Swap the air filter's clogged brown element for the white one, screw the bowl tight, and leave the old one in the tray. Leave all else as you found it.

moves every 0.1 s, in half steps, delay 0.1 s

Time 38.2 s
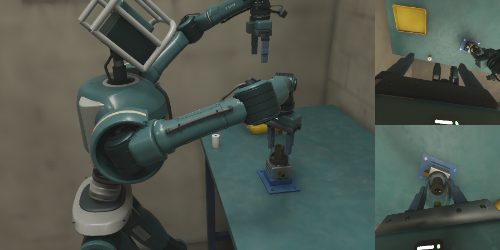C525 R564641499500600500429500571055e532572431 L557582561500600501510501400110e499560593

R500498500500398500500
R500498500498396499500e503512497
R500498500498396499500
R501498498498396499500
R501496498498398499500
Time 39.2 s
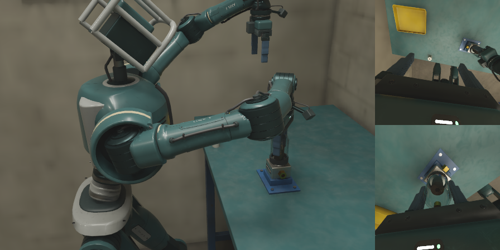C525 R564641499499600500458500409055e534581429 L558582561500600501510501400110e499561593

R501496498499396497500
R501496498499398497500e501502498
R501494498499398497500
R501494498499398497500
R501494498501406498500
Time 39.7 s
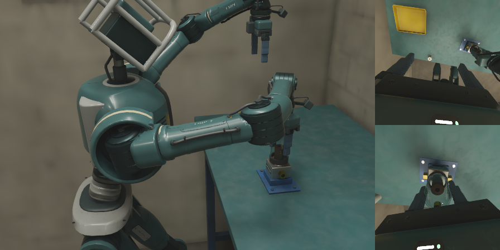C525 R564641499499600500551500414055e535583429 L558582561500600501510501400110e499560593

R501494498501440498500
R500498500499478497500
R500502500498496499500
hold
hold
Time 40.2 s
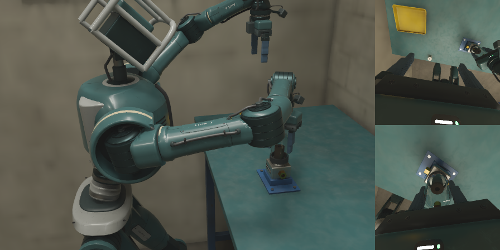C525 R564640499500600500579500439055e535585429 L557582561500600501510501400110e499560593

R500478500 L500500500500500500460
R500452500 L500502496
R498434499 L501516478e498494495
R498430495 L504534456e497484488
R504440467500504500500 L508552436e505488483
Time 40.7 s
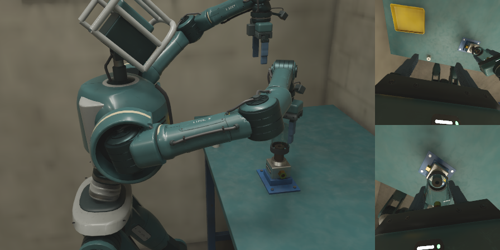C525 R564629498500600500579500438055e534581429 L558584558500600501510501400086e499560593

R507456433500508500500 L508562423e518502479
R510478406500512500500 L509570414e528512475
R510494397500516500500 L510570413e531514470
R509500395499518502500 L508568416498500499500
R509500395499518502500e472506420 L508568416
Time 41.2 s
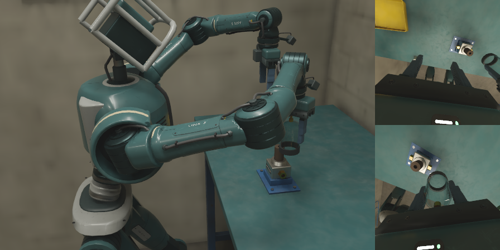C525 R566621477501600500572500430055e530577414 L560602536500600501510501401070e505560586

R511500396500516500500e467504425 L508568416
R511500396500516500500e465506430 L508570416
R509500404500518500500e467508440 L508568416
R508500416499518502500e471508450 L508568416e537536446
R506500435499514502500 L508562423498500499500e535538445
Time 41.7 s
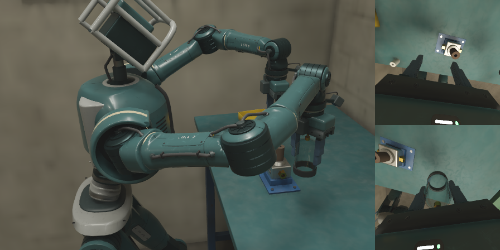C525 R569622452500600501561500421055e522579393 L562619516500600501510501400070e514566573

R505500454498510499500 L507556433e524530449
R501500477 L506542450498500499500
L503530464
L502514481
L501504494
